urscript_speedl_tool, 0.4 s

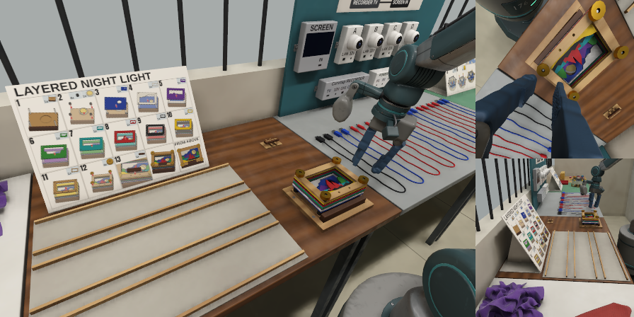R 334 390 551, -12 99 7, -82 -14 55, 33. Base. Camera 503, 3 59 81, 100 -5 0

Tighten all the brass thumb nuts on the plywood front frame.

speedl(in_tool([-0.014, 0.023, 0.008, -0.01, 0.30, -2.07]), a=5)
rq_move(161)
set_base([0.000, 0.000, 0.000])
